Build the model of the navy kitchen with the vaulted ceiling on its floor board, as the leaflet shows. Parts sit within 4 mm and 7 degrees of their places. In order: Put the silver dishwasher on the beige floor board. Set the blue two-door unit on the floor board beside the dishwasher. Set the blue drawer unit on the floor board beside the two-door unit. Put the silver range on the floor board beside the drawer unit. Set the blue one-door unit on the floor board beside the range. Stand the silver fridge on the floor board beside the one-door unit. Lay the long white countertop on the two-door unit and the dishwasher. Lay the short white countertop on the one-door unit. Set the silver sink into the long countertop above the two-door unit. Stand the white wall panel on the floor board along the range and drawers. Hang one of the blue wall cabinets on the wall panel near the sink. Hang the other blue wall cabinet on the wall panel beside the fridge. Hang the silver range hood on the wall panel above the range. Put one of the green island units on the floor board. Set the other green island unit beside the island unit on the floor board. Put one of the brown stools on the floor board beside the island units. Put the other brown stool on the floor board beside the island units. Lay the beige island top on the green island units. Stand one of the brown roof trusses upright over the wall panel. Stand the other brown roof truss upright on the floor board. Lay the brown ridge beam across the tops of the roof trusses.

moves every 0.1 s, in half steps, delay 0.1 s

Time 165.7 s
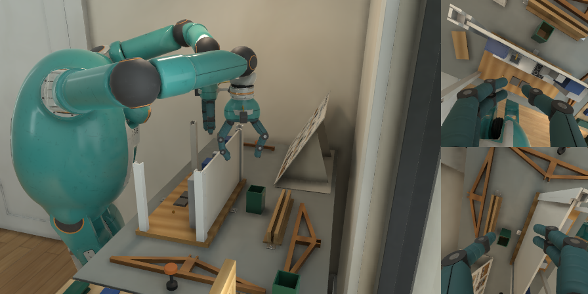C521 R516597481500600500400500501062t500460646i512539646m488539647e466539428 L492591533502600499509499400022t500520646i512481646m488481646e469526608

R540556588500536500500 L487498615
R538558588500536500500 L487498615
R533560578502532498500 L487500615
R526564561502524498500 L486500617e448498597
R517562536500514500500 L487502615e441498593
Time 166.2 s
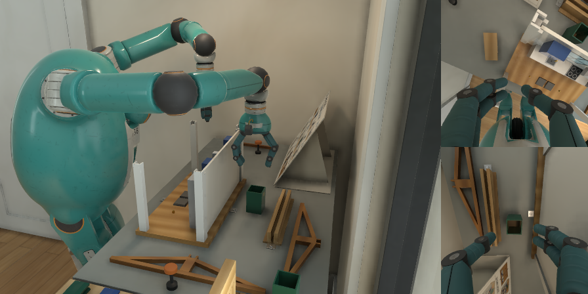C521 R525613503500600501405500532062t500460646i512539646m488539647e479549446 L489591565502600499509499400022t500520646i512481646m488481646e458526637

R509556515500506500500 L487506613e437504588
R502540502 L487510613e434508582
R500520498 L487510613
L487508607
L488510597
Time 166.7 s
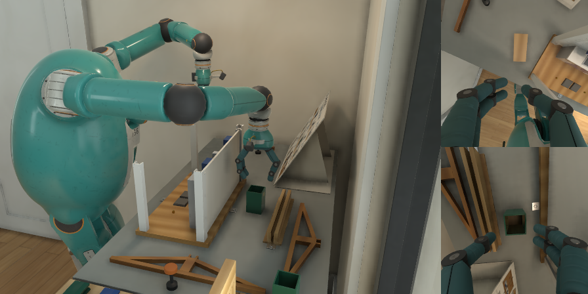C521 R527624507500600501407500536062t500460646i512539646m488539647e481553448 L485593596502600499509499400022t500520646i512481646m488481646e439528660

L493514574
L495520550
L497518528
L499510510
L500502502
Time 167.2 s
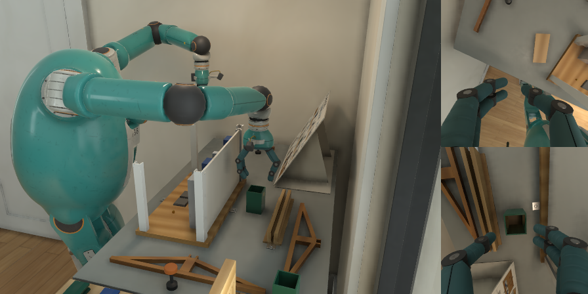C521 R527624507500600501407500536062t500460646i512539646m488539647e481554448 L484597612501600500509500400022t500520646i512481646m488481646e431530666

L500500500
hold
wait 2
R498504500
R498506500
hold
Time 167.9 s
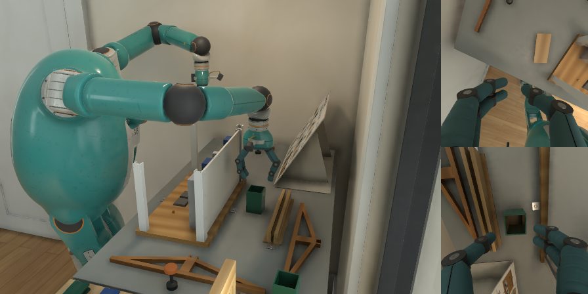C521 R527624507500600501407500536062t500460646i512539646m488539647e480554448 L484597612501600500509500400022t500520646i512481646m488481646e431530666

hold
R498522498
R498542496500498500500
R498550496
R498546498500498500500
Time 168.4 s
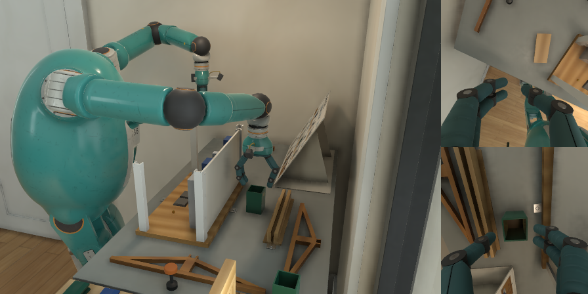C521 R527631506500600501406500535062t500460646i512539646m488539647e480557448 L484597612501600500509500400022t500520646i512481646m488481646e431530666

R498538500
R500526500
R500514500
hold
hold
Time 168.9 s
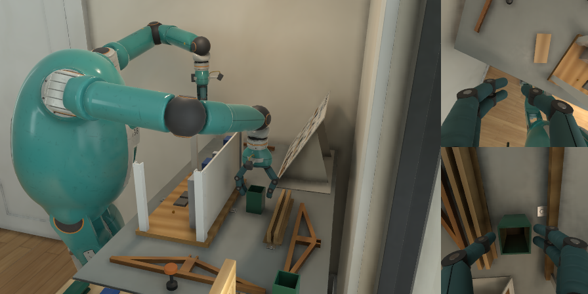C521 R526637506500600500406500535062t500460646i512539646m488539647e480561449 L484597612501600500509500400022t500520646i512481646m488481646e431530666

hold
Rt500508500i500492501m500492500
Rt500502499i500499500m500498499
Rt500508499i500494500m500494499
Rt500505500i500495500m500495500
hold
Rt500504500i500495500m500495500
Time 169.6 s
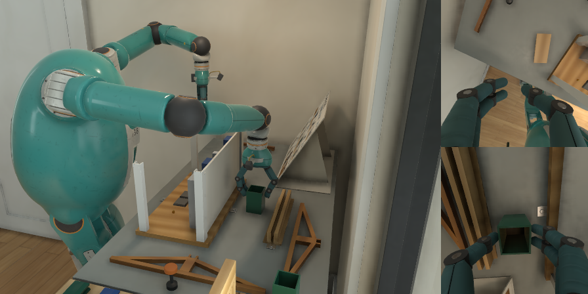C521 R526637506500600500406500535048t500468645i512533647m488532647e480561449 L484597612501600500509500400022t500520646i512481646m488481646e431530666

Ri500498500m500498500
Rt500509498i500494499m500494499
Rt500515496i500489497m500489497
Rt500516495i500488497m500488497
R500486500t500517496i500486497m500486497
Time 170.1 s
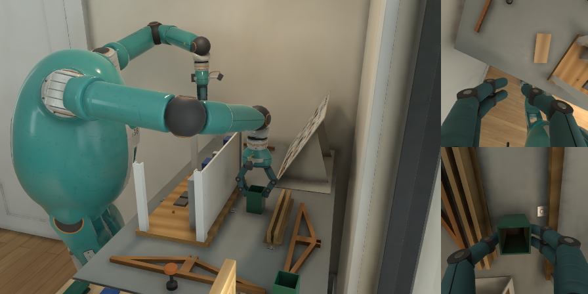C521 R526637506500600500406500535043t500470645i512530646m488530646e480561449 L484597612501600500509500400022t500520646i512481646m488481646e431530666

R500460500e498472496
R500430500
R500404500
R498390500500498502500
R496380502500492500500
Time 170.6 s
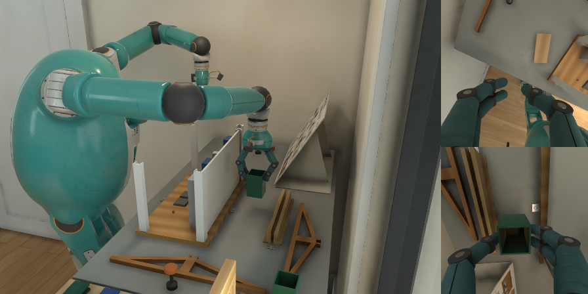C521 R526617506500600501406500534043t500470645i512530646m488530646e480550447 L484597612501600500509500400022t500520646i512481646m488481646e431530666

R487378505500480500500t500515495i500488497m500488497
R475380508500460500500t500515496
R465388511500442500500
R457406512498430502500
R454428514498422502500
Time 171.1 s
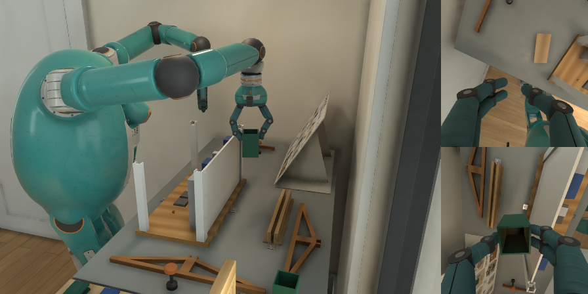C521 R519587508500600500400500493043t500470645i512530646m488530646e477536446 L483597612501600500509500400022t500520646i512481646m488481646e431530666

R454454516500420500500
R452476515500420500500
R452486515500420500500
R454494516500422502500e496496498
R454500514498422502500
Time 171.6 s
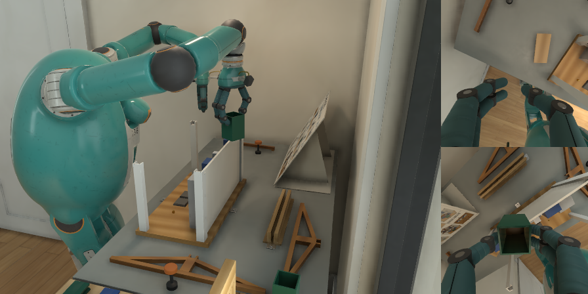C521 R506580512500600500431500427043t500470645i512530646m488530646e476534444 L483597612501600500509500400022t500520646i512481646m488481646e431530666

R454502516498422500500
R454506516500422500500
R454508514500420502500
R454512514500420502500
R454520516500422500500
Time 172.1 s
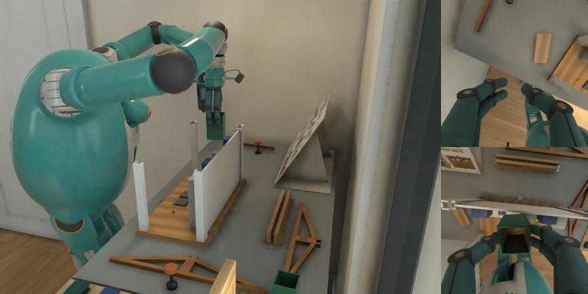C521 R494581516500600500499500400043t500470645i512530646m488530646e476536445 L484597612501600500509500400022t500520646i512481646m488481646e431530666

R452530515500422500500
R454538516500422500500
R454548516500420502500e508524505
R454558516500420502500
R454566514500422500500
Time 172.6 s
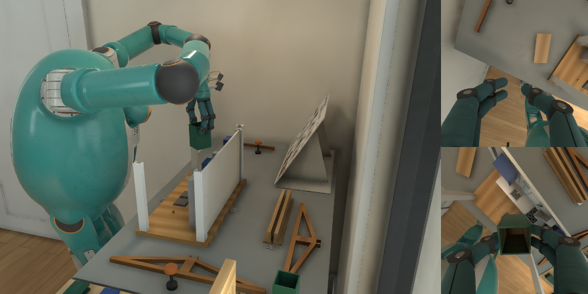C521 R481593520500600499567500426043t500470645i512530646m488530646e478543446 L484597612501600500509500400022t500520646i512481646m488481646e431530666

R456580514500426500500
R459598512500430500500
R471606509500450500500
R487602505500476500500
R496588502
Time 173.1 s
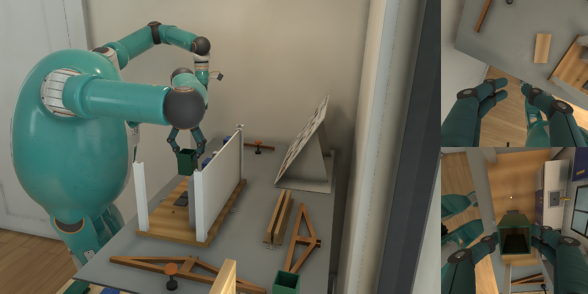C521 R472618523500600499595500469043t500470645i512530646m488530646e480559449 L484597612501600500509500400022t500520646i512481646m488481646e431530666

R500566498
R500544498
R500522500
R500508500
hold
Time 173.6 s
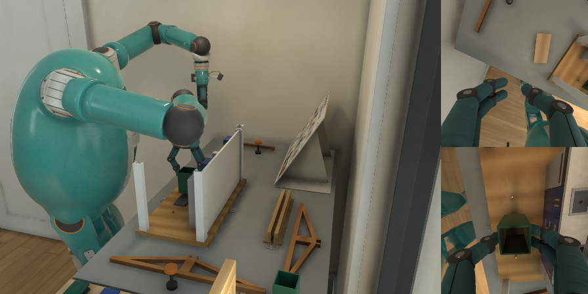C521 R472629523500600500595500469043t500470645i512530646m488530646e479566449 L484597612501600500509500400022t500520646i512481646m488481646e431530666

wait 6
R500498500
hold
R500498500
hold
hold
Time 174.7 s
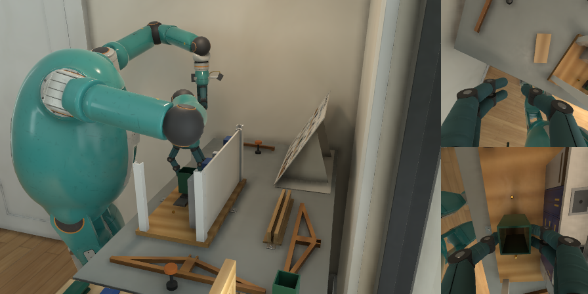C521 R472629523500600500595500469043t500470645i512530646m488530646e479566449 L484597612501600500509500400022t500520646i512481646m488481646e431530666

R498504500
R496510500500498502500
R496512500
R498512500
R500512500
R500514500
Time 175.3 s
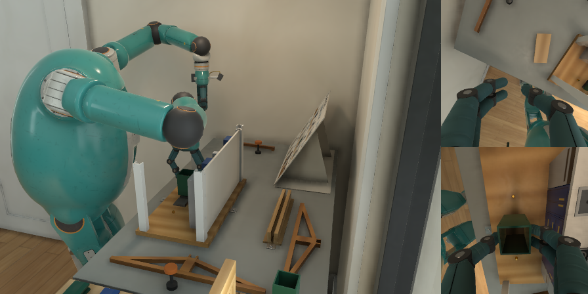C521 R471631523499600500595501470043t500470645i512530646m488530646e479568449 L484597612501600500509500400022t500520646i512481646m488481646e431530666

R500512500
R500508500
hold
hold
hold
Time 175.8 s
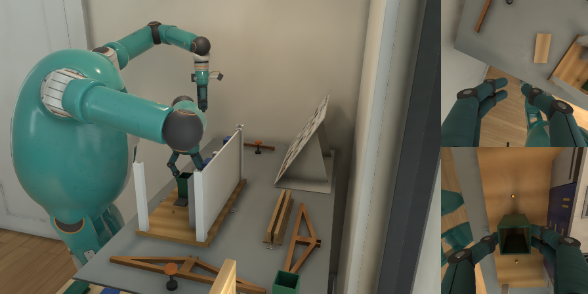C521 R472633523499600500595501470044t500470645i512530647m488530647e479569449 L484597612501600500509500400022t500520646i512481646m488481646e431530666

Rt500508498i500494499m500494499
Rt500499500i500499500m500499500
Rt500498500i500501500m500501500
Rt500498500i500503500m500503500
Rt500497500i500504500m500504500
Rt500492500i500508500m500508500
Ri500506500m500506500
Rt500495500
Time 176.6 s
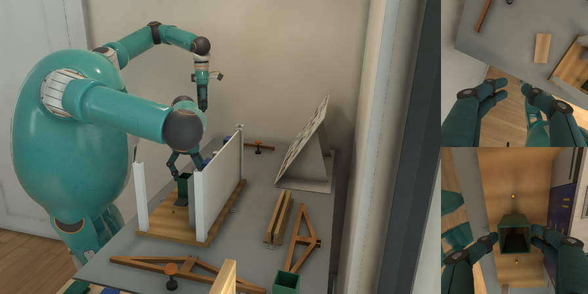C521 R472633523499600500595501470058t500462646i512537647m488537647e479569449 L484597612501600500509500400022t500520646i512481646m488481646e431530666

Rm500502500
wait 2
R500498500
R500484500
R500462500
R500436500
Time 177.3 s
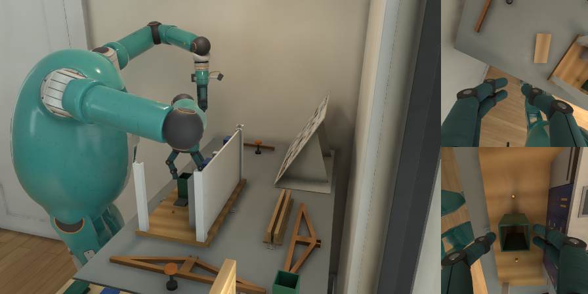C521 R471630523499600500595501470061t500460645i512538647m488539647e479566449 L484597612501600500509500400022t500520646i512481646m488481646e431530666

R500414500
R503398492500506500500e503430490
R510392477502518500500
R523400454504536498500
R535414431504552498500
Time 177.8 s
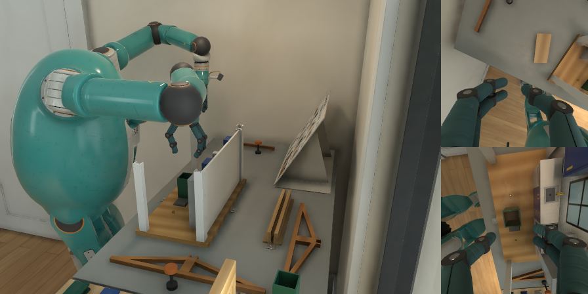C521 R474603518500600501590500456061t500460645i512538647m488539647e477549442 L484597612501600500509500400022t500520646i512481646m488481646e431530666

R542436416506564497500
R547454410507570495500
R547470406505574494500
R547480406505574494500
R549486406503574492500
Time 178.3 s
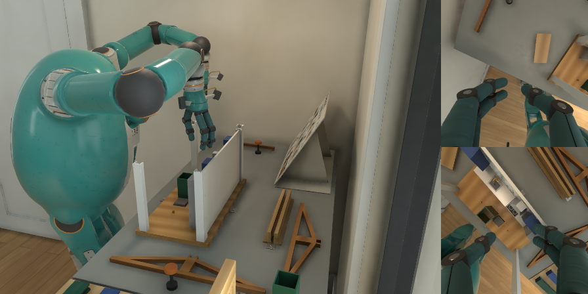C521 R486591494507600505545501411061t500460645i512538647m488539647e458541420 L484597612501600500509500400022t500520646i512481646m488481646e431530666

R549490406501574492500e436476456
R547496408501572492500
R549502406501572492500
R547510408499572492500
R549514408497574492500
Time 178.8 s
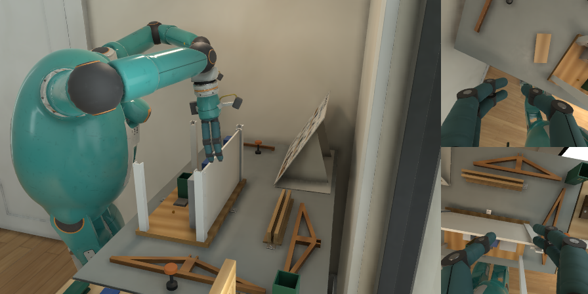C521 R500591468515599498478501403061t500460645i512538647m488539647e444537411 L483597612501600500509500400022t500520646i512481646m488481646e431530666

R549516408495574491500
R549520410495572491500
R549524410495572493500
R549526410494572495500
R549526410492572495500
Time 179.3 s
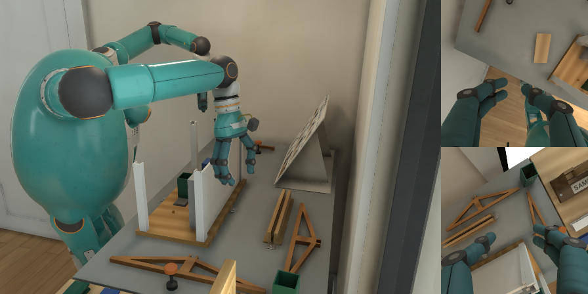C521 R513597443514597483421501439061t500460645i512538647m488539647e443539410 L483597612501600500509500400022t500520646i512481646m488481646e431530666

R549528412492570495500
R549530412492570495500e534516517
R549532412490570497500
R551534415490568499500
R550542417492566499500
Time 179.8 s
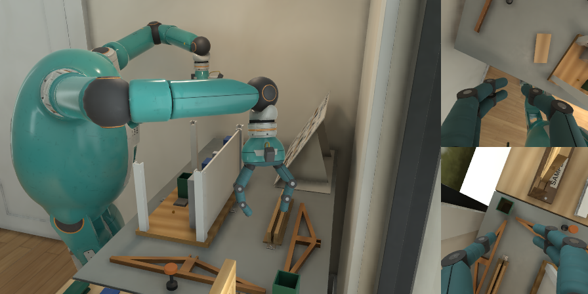C521 R526605418499595470400500502061t500460645i512538647m488539647e454546416 L483597612501600500509500400022t500520646i512481646m488481646e431530666

R543550428494558499500
R532560445494544499500
R519564468496526500500
R509558487498510500500
R502542498
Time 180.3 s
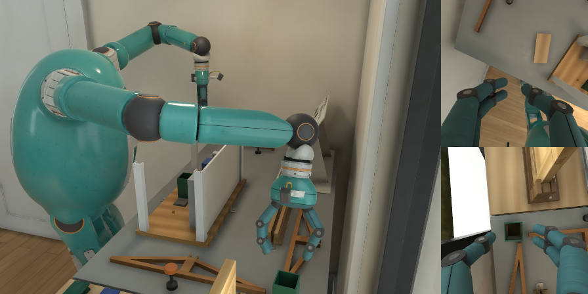C521 R533621405488594469407500536061t500460645i512538647m488539647e465556426 L484597612501600500509500400022t500520646i512481646m488481646e431530666

R500522502
R500510500
hold
hold
hold
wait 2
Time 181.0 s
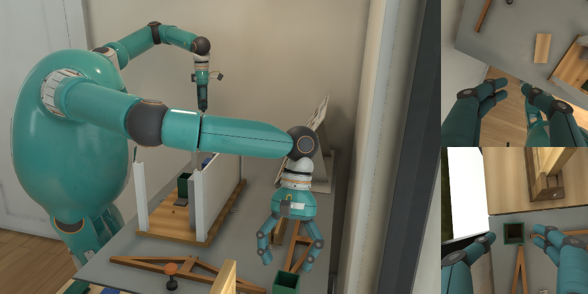C521 R533624405488594469407500536061t500460645i512538647m488539647e465557426 L484597612501600500509500400022t500520646i512481646m488481646e431530666

R500502500
hold
hold
hold
R502520500
R504542500
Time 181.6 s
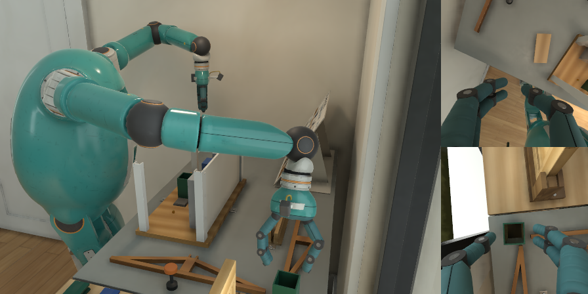C521 R533625405488594469407501536061t500460645i512538647m488539647e466558426 L483597612501600500509500400022t500520646i512481646m488481646e431530666

R504552502
R502546500
R502538500
R500528500
hold
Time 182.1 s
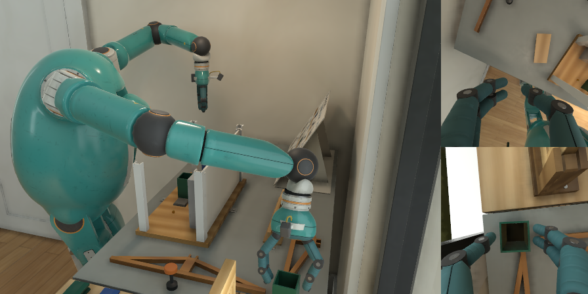C521 R533637405488594469407500536061t500460645i512538647m488539647e468564429 L484597612501600500509500400022t500520646i512481646m488481646e431530666

R500504500
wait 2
Rt500504500i500496500m500496500
Rt500511500i500489500m500489500
Rt500505500i500497500m500497500
Ri500498500m500498500
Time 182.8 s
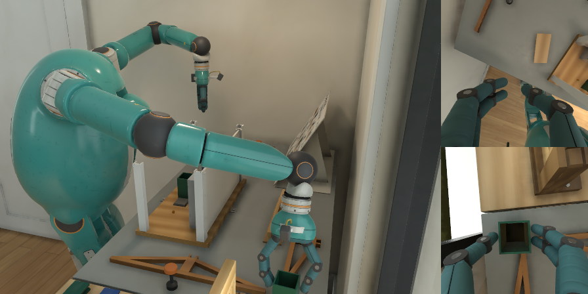C521 R533637405488594469407500536048t500467646i512532647m488532647e468565429 L484597612501600500509500400022t500520646i512481646m488481646e431530666

Rt500501500i500499500m500499500
Rt500509498i500493499m500493499
Rt500503500i500497500m500497500
Rt500502500i500498500m500498500
Rt500508499i500493499m500494499
Rt500515496i500489497m500489497
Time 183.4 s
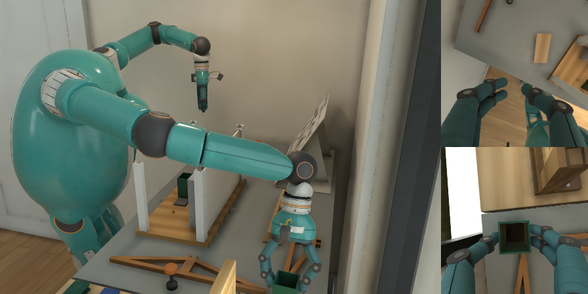C521 R533637405488594469407500536044t500469646i512531647m488531647e468564429 L484597612501600500509500400022t500520646i512481646m488481646e431530666

R500496500t500516495i500487497m500488497
R500476500t500517495i500486497m500486497
R500450500
R498424500
R496404504
R486396521
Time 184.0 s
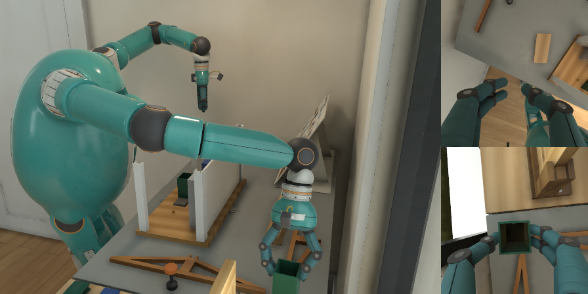C521 R533625405489594469407501536043t500470645i512530646m488530646e466556426 L484597612501600500509500400022t500520646i512481646m488481646e431530666

R474398540
R462408559
R453418574
R448432583500498502500
R445436587
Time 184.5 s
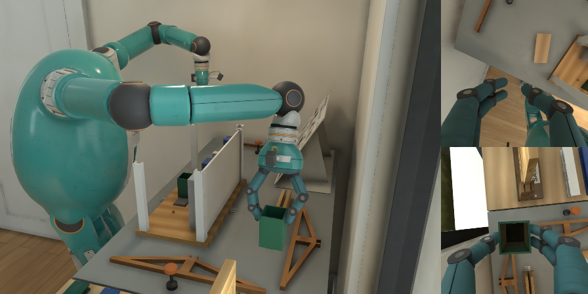C521 R524599420489594468406501535043t500470645i512530646m488530646e457544419 L484597612501600500509500400022t500520646i512481646m488481646e431530666

R443442587e483466492
R443446589502500500500e488456499
R441450593502498500500e491452505
R440452597e497448514
R440458595e502446520
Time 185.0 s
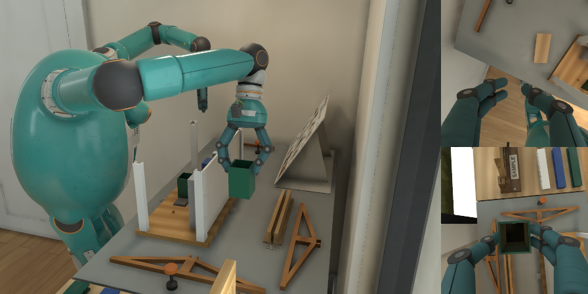C521 R509584444490594468406502533043t500470645i512530646m488530646e454532419 L484597612501600500509500400022t500520646i512481646m488481646e431530666

R438468596502500502500e508450525
R436478600e515464528
R438488602502498502500e521466534
R435502604e528468543
R435514604e536478548
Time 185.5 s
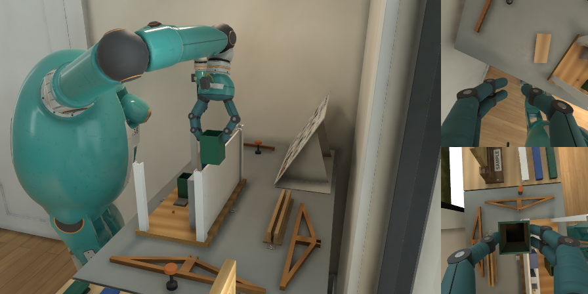C521 R492578470490594467405501532043t500470645i512530646m488530646e458522427 L484597612501600500509500400022t500520646i512481646m488481646e431530666

R438524600502498500500
R440534597
R443548593
R445562587
R450578577
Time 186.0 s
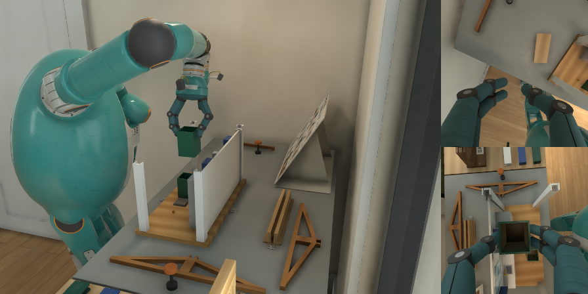C521 R475587496491594467405501531043t500470645i512530646m488530646e471522444 L484597612501600500509500400022t500520646i512481646m488481646e431530666

R460590564e547534573
R473600546502498500500
R483606526e534570540
R491604511e526576523
R498594504
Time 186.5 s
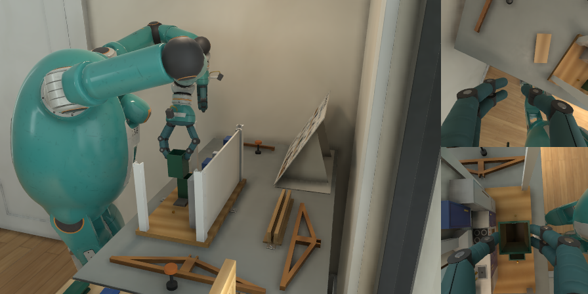C521 R467613510491594467405501530043t500470645i512530646m488530646e482537458 L484597612501600500509500400022t500520646i512481646m488481646e431530666

R502574500
R502554500
R500530500500500500500
R500512500
R500504500
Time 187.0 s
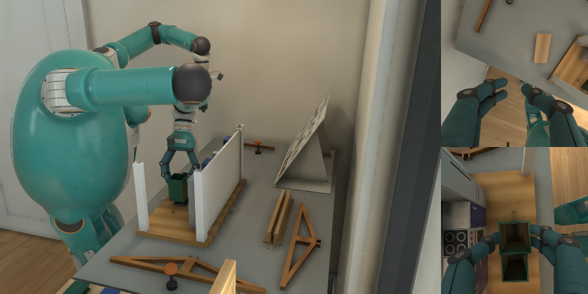C521 R467628510490594468405501530043t500470645i512530646m488530646e484545460 L484597612501600500509500400022t500520646i512481646m488481646e431530666

hold
hold
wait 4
R500498500
hold
R500498500
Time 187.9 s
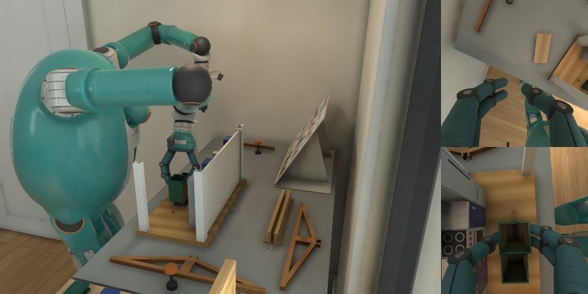C521 R467628510490594468405501530043t500470645i512530646m488530646e484545460 L484597612501600500509500400022t500520646i512481646m488481646e431530666

hold
hold
R505506509
R511512515498502500500
R509514511
R504512504500500500500
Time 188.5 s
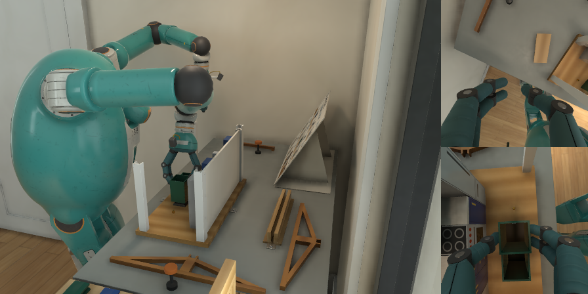C521 R468630512490594467405501531043t500470645i512530646m488530646e485547462 L484597612501600500509500400022t500520646i512481646m488481646e431530666

R500512500
R500512500
R500512500
R500510500
hold
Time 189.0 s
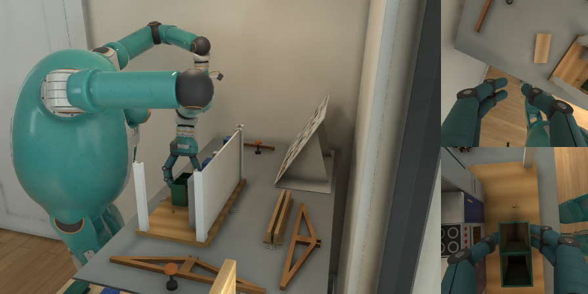C521 R468633512490594467405501531043t500470645i512530646m488530646e485549463 L484597612501600500509500400022t500520646i512481646m488481646e431530666

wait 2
Rt500508498i500493499m500493499
Rt500501500i500499500m500499500
Rt500498500i500501500m500501500
Rt500498500i500503500m500503500
Rt500497500i500504500m500504500
Rt500494500i500506500m500506500
Ri500504500m500504500
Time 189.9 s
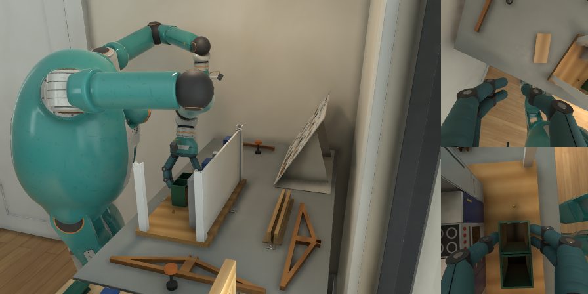C521 R468633512490594467405501531050t500467645i512533647m488533647e485549463 L484597612501600500509500400022t500520646i512481646m488481646e431530666

hold
Ri500501500
hold
R500498500
hold
R500484500
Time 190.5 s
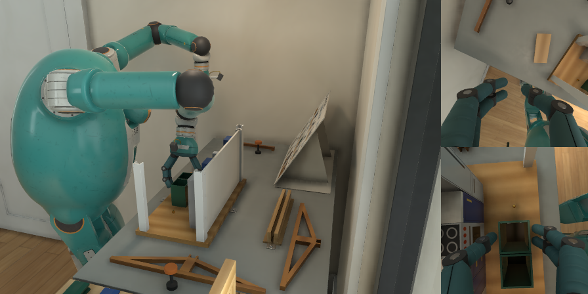C521 R468633512490594467405501531058t500462645i512536647m488536647e485549463 L484597612501600500509500400022t500520646i512481646m488481646e431530666

R500464500
R500440498
R499418492
R501408474502500500500
R501412444506500499500
